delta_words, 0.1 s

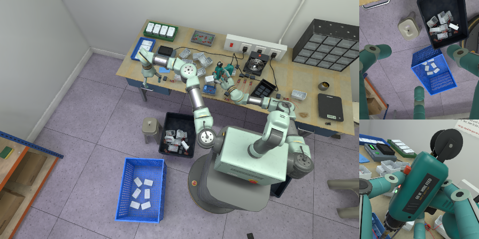R 253 1060 842, -46 3 89, 88 11 45, 62, tips 0 -31 145, 16 28 153, -46 28 150. L -220 1040 766, 0 100 0, 100 0 -2, 88, tips 0 52 147, 45 -26 147, -45 -26 147. Base. Camera 1275, -2 91 41, 100 2 0

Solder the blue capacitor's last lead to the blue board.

R left 6 up 1 near 1 tipaway 3 tipright 1 close 15t500505498i495492499m505500500 L right 0 open 1t500500500i500500500m500500500 B500500500
